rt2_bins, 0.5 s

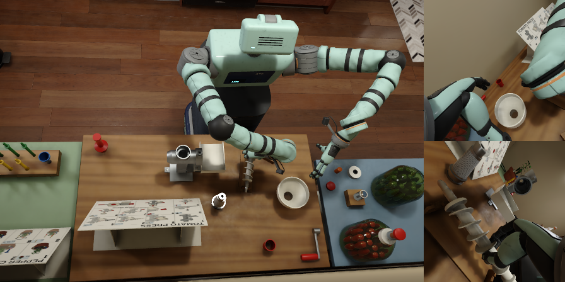R 406 9 850, -23 5 -97, -19 -98 0, 16, tips 14 23 104, 18 52 105, 3 51 105. L 501 198 1030, -9 -23 -97, -92 40 0, 81, tips 12 26 94, 18 -104 94, 4 -104 96. Base. Camera 859 -370 2173, -37 15 -92, 11 99 12

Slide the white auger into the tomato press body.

0 128 127 156 137 119 62 252 128 129 127 128 127 127 128 128 127 128 128 128 128 128 128 0 128 128 128 128 128 128 128 128 128 128 128 128
